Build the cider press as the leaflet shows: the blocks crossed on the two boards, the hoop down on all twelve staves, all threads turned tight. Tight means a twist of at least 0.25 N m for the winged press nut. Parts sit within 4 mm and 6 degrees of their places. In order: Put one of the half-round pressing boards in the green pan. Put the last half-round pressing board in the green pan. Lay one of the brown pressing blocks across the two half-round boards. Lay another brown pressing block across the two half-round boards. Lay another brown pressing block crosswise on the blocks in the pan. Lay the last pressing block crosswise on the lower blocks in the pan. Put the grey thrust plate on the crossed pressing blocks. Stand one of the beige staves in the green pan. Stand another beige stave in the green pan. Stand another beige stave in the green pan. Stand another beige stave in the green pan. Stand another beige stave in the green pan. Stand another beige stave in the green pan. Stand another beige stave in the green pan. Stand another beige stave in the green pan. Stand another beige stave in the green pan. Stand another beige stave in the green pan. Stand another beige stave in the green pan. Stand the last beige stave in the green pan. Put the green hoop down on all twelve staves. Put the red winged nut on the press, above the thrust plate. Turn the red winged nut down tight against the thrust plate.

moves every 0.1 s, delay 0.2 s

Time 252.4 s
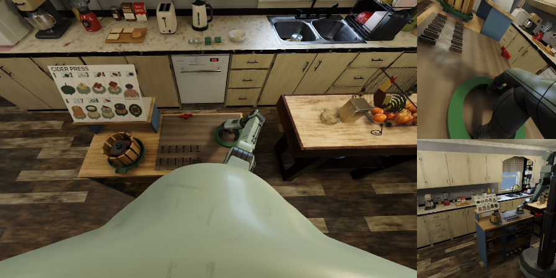C560 R535725384498600492412502548043t516513649i527609650m507540599r484614645e530641305

Rt499491500i500507500r500507500
Rt497486501i501513498r498517497
Rt497485500i502517497r497516497
Rt497485498i502517495r496516496
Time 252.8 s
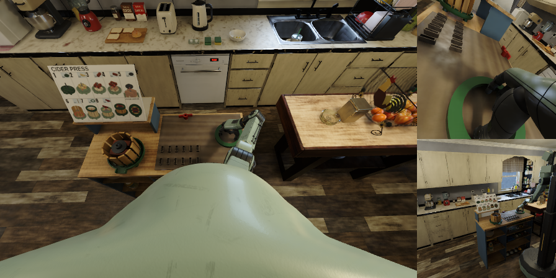C560 R535725384498600492412502548049t515509649i527613649m507540599r484617645e530641305

Rt497475495i502516495r495516495
Rt498469493i503516495r493516495
Rt498465491i504516495r493516495
Rt499462489i505516494r492516495
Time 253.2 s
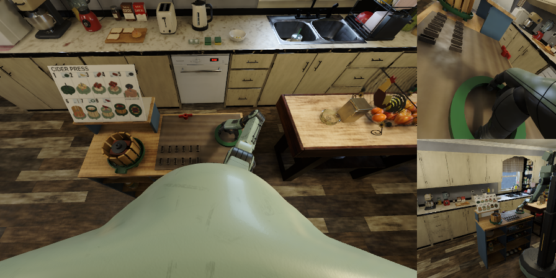C560 R535725384499600492412503548053t512509651i527622648m507540599r483624644e530641305

Rt501462490i507516495
Rt502462490i508516495r492516495
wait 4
R500501500
hold
hold
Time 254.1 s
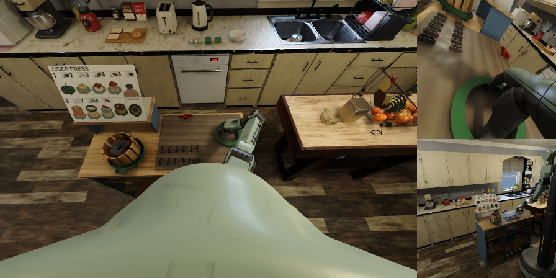C560 R535725384499600493412502548053t510508650i527621648m507540599r483624645e530641305

R494490497499499500500
R487480493
R476478489500498500500
R466482484501497500500
R459483481500496500500
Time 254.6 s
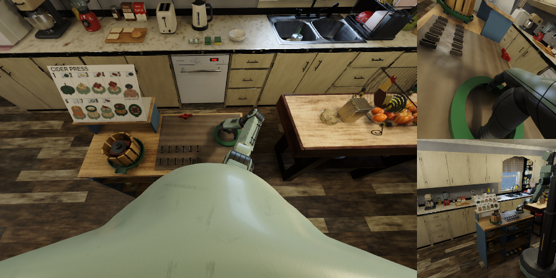C560 R532721382499600492412503547053t510508650i529621649m507540599r482623645e527644301

R455483481500496500500
R454484481500496501500
R453484481500495501500t505463490i495517494r504517495
R452483482500495501500t507461489i492516494r507517495
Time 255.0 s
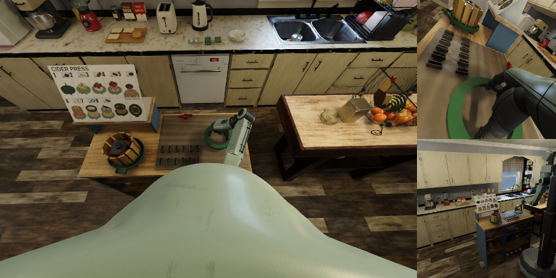C560 R516713375500600493410503543055t510507650i531622648m507540599r480621646e517653290

R452483483500496501500t509466488i494514492r508517495
R452487483500496501500t501493496i501510494r502516492
R452487485500496501500t497505502i504507497r496513494
R451486485500496501500t497513506i503500501r494511496
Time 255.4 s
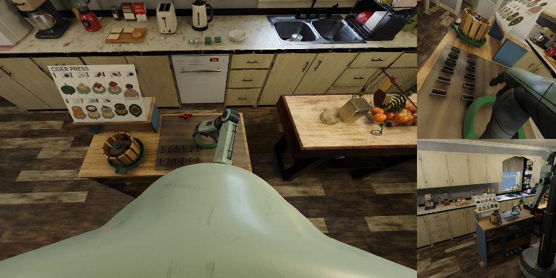C560 R495706367500600493407503537098t517473642i525640641m507540599r486636641e508658281

R451485486500495501500i502500501r496505499
R452485486500495501500t500507503r498503499
R452485487500496501500
R451485488500496501500
